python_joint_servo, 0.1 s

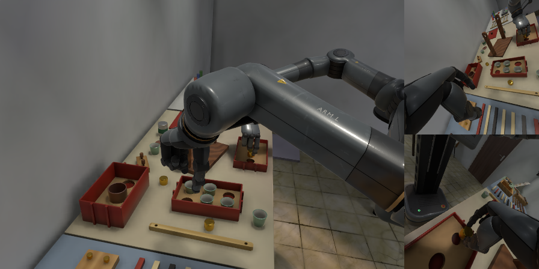R joints 94 60 -96 89 144 -70 -91, 536 -132 73, 1 0 -100, -54 84 -1, 12, tips 17 27 123, 25 65 125, 6 45 63, -14 43 57. L joints 95 120 -76 113 123 -68 -14, 480 420 305, 0 -1 -100, -88 48 0, 28, tips 17 -15 124, 26 -77 125, 6 -44 75, -13 -40 66. Torso joints 522. Base. Camera 239 816 636, 42 -78 -46, -87 -49 4
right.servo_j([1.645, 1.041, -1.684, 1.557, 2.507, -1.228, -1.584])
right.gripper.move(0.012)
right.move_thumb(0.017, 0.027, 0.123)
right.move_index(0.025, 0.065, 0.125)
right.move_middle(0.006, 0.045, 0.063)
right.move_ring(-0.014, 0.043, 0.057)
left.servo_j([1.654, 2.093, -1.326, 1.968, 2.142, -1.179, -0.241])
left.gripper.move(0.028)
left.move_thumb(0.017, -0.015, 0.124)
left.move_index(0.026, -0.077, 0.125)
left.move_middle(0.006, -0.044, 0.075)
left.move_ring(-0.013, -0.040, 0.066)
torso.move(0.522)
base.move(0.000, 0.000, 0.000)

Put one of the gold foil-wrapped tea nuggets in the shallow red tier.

right.servo_j([1.624, 1.036, -1.699, 1.543, 2.502, -1.219, -1.607])
right.gripper.move(0.000)
right.move_thumb(0.019, 0.036, 0.121)
right.move_index(0.024, 0.056, 0.122)
right.move_ring(-0.013, 0.043, 0.056)
left.servo_j([1.654, 2.093, -1.326, 1.966, 2.142, -1.180, -0.242])
left.move_index(0.026, -0.076, 0.125)
